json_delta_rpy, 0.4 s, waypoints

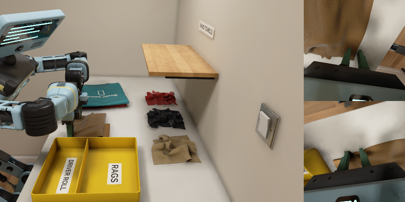R 411 -96 17, 0 0 -100, 0 100 0, 30. L 415 78 16, 2 1 -100, -100 0 -2, 21. Base. Camera 627 -1196 661, 12 91 -40, 99 -10 5

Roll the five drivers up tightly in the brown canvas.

{"right": {"position": {"x": 0.1, "y": 0.0, "z": -4.5}, "rotation": {"roll": 0.0, "pitch": 0.0, "yaw": 0.1}}, "left": {"position": {"x": 0.8, "y": 0.5, "z": -4.6}}, "base": {"forward": -0.1, "left": 0.1, "turn_left": 0.0}}
